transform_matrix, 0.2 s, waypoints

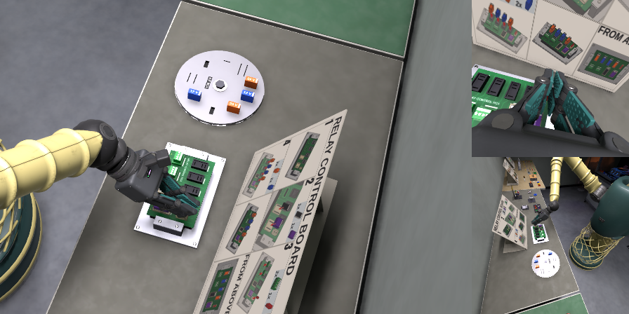R 754 -272 88, 73 -19 -65, -25 -97 0, 4. Camera 765 -838 1296, 6 49 -87, 100 2 8
matrix: 0.635 -0.245 0.732 0.754 -0.158 -0.969 -0.188 -0.272 0.756 0.004 -0.655 0.088; gripper: 0.004

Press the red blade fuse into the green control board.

matrix: 0.635 -0.245 0.732 0.753 -0.158 -0.969 -0.188 -0.272 0.756 0.004 -0.655 0.086; gripper: 0.000
